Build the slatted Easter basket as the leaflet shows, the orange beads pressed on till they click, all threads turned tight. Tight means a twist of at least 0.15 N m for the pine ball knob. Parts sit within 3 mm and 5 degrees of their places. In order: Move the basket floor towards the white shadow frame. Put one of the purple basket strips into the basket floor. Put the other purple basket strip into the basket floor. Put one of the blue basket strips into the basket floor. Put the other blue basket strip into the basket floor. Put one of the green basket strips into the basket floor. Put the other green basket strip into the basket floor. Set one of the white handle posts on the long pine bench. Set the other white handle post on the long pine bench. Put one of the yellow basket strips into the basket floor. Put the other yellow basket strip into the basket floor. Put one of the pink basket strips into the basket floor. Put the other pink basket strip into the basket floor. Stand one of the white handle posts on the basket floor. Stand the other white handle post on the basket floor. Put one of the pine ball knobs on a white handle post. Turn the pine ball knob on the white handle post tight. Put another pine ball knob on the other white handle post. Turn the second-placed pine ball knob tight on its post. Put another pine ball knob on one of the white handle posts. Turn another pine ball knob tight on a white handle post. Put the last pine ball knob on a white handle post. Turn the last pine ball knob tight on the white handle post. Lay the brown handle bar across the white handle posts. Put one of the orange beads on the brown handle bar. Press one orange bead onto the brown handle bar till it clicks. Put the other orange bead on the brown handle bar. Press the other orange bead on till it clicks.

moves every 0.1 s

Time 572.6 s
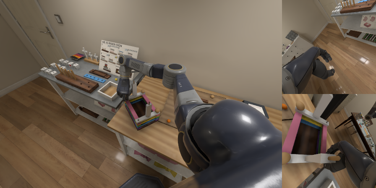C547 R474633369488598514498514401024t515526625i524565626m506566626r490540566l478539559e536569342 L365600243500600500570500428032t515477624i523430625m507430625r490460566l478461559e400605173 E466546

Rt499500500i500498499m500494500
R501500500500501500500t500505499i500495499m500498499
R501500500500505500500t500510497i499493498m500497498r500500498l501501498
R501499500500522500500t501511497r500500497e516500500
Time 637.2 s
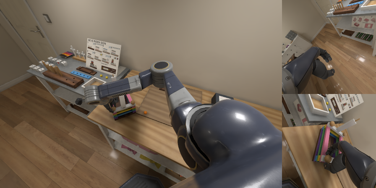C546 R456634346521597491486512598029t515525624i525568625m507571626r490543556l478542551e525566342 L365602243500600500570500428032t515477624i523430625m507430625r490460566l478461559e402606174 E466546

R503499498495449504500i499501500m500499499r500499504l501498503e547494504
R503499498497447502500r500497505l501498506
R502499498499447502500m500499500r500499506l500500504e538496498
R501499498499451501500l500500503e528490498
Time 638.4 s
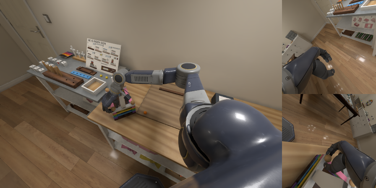C547 R457634345504598519421515441030t515525624i524569625m507570626r490540566l478539559e549569341 L365601243500600500570500428032t515477624i523430625m507430625r490460566l478461559e401606174 E466546

R502500500500448500500e470510502
R502500500500447500500
R502499501500447500500e459498501
R502500501500447499500
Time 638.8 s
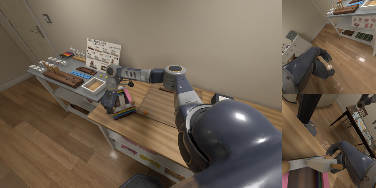C547 R457634346489598516486514402029t515525624i524569625m507569625r490540566l478539559e534571342 L365601243500600500570500428032t515477624i523430625m507430625r490460566l478461559e401606173 E466546

R502500501501453499500e462493497
R501499500501472500500
hold
hold
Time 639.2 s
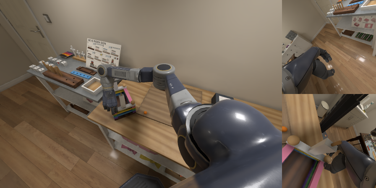C547 R457634346483598510530515406030t515525624i524569625m507569625r490540566l478539559e525569341 L365602243500600500570500428032t515477624i523430625m507430625r490460566l478461559e402606174 E466546

hold
hold
Rt500499501m500499500
R501499500500499499500t500503501i500495500m500495500
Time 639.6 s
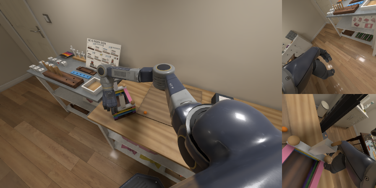C547 R457634346484598510530515406030t515524624i524569625m507569625r490540566l478539559e524569341 L365601243500600500570500428032t515477624i523430625m507430625r490460566l478461559e401606174 E466546

Rt500504500m500495500
Rt500506500i500495500m500495500
R502500500500501500500t500502499i500499499m500498499
Rt501507498i499498499m500497498r500500499
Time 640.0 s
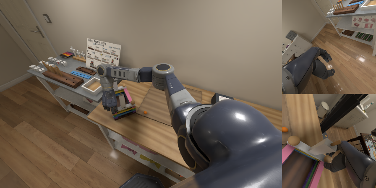C546 R457634346484598510531514406025t515526625i524566625m507567626r490540566l478539559e524569341 L365601243500600500570500428032t515477624i523430625m507430625r490460566l478461559e401606174 E466546

R501500500500504500500t501511497i499496499m499495498r500500497l501501498
R501500500500522500500t501513497i499494499m499494498
R501499499500541501500m500493498r500500497l501501497e532505503
R501499498500550501500t502510498r500500497
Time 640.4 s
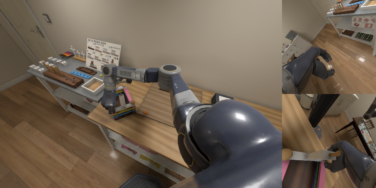C547 R457634346490598516489515402022t514529624i524566625m506566626r490540562l479540556e531570342 L365601243500600500570500428032t515477624i523430625m507430625r490460566l478461559e401606174 E466546

R501499498500552501500l500500498e540502500
R500499499500553501500r500500497l500500498e537496499
R500500499500552501500
R500499500500549501500t503510497r500501497l500501498e525488498
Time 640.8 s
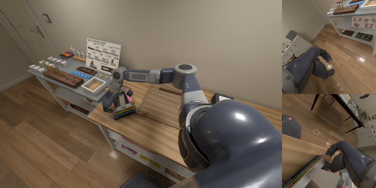C547 R457634345502598519429515431022t514529624i524565625m507566626r490540560l479540554e547570341 L365601243500600500570500428032t515477624i523430625m507430625r490460566l478461559e401606174 E466546

R500499500500546501500
R500500500501543501500r500501498l500501498e508475500
R500500500501540500500
R500499500500538500500t502510498r499501498l500501498e495482501
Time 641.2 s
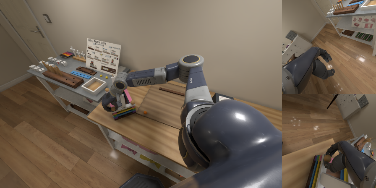C546 R456634345514598513401515496022t515529624i524566626m507566626r490541557l478541552e551560341 L365601243500600500570500428032t515477624i523430625m507430625r490460566l478461559e401606174 E466546

R500499500500538500500
R500499500501538500500
R500500500501540500500
R501500500500546500500
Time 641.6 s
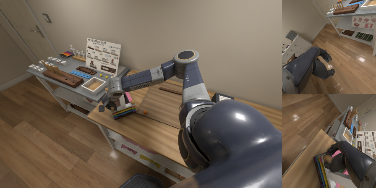C547 R456633345519598504416515553022t515529624i524566626m507566626r490542556l478542551e545555342 L365600243500600500570500428032t515477624i523430625m507430625r490460566l478461559e400605174 E466546

R500500501501551500500e468504503
R500500501502552499500
R500500500504552497500e452506497
R499500500505553495500
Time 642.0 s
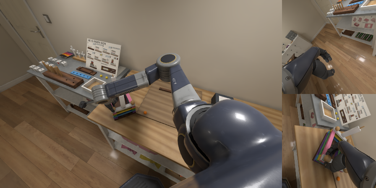C546 R456633346520598492479512597022t515528624i524565625m507566626r490542556l478542551e528558342 L365601243500600500570500428032t515477624i523430625m507430625r490460566l478461559e401606174 E466546

R499500500505547494500e451507490
R500500499503528496500
hold
hold
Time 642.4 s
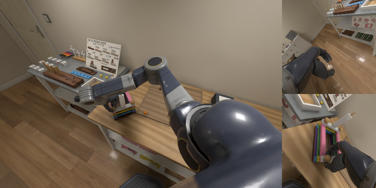C547 R456634345521597488514509599022t514529624i524565625m507566626r490542556l478542551e516561340 L365601243500600500570500428032t515477624i523430625m507430625r490460566l478461559e401606174 E466546

hold
Rt503507499i499496499m499495498r500501500
Rt501502500i500499500m500498500
Rt500499500i500501500m500501500r500499500
R501499499500496500500t500498500i500502500m500502500r500499500
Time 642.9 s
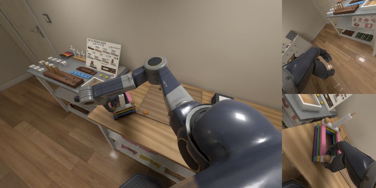C547 R456634345521597488513509599025t514528624i524567626m507568627r490542556l478542551e516561340 L365601243500600500570500428032t515477624i523430625m507430625r490460566l478461559e401606174 E466546

R501500499498478503500t500497500i500503500m500503500
R501500499496459506500e539493508
R503499499495450505500m500501499
R504498499496448504500r500499502l500499502e549493504
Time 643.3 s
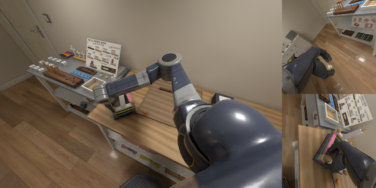C546 R456634345520598494462514592030t514525624i524569626m507570626r490541556l478542551e530558342 L365601243500600500570500428032t515477624i523430625m507430625r490460566l478461559e401606174 E466546

R503499499497448503500t501499500m500499499r500499506l500499503e542493500
R502500498499449501500r500499505l501498506
R502499498500454501500l500499504e525493497
R502498499499459501500i500499500r500500502l500500503
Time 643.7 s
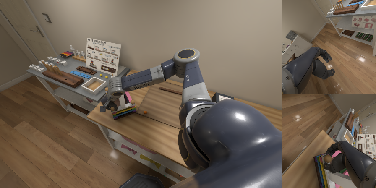C547 R456633345518598508407515534030t515524624i524570626m507570625r490540561l478540556e545554342 L365600243500600500570500428032t515477624i523430625m507430625r490460566l478461559e400605174 E466546

R502499500499462501500r500500502l500500502e515501498
R502500500499464501500r500500502
R502499500500464500500r500500502
R503499500500462500500r500500502l501500501
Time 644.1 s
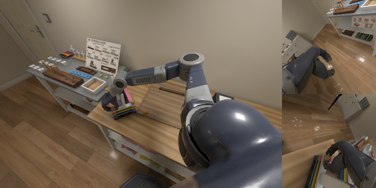C547 R456633345511598516403515479030t515524624i524569626m507570625r490540564l478540558e550558341 L365600243500600500570500428032t515477624i523430625m507430625r490460566l478461559e400605174 E466546

R503500500500458500500r500500502e499542498
R503500500500455500500
R503501500500451500500r500500501l500499501
R503500500500448500500e467508503
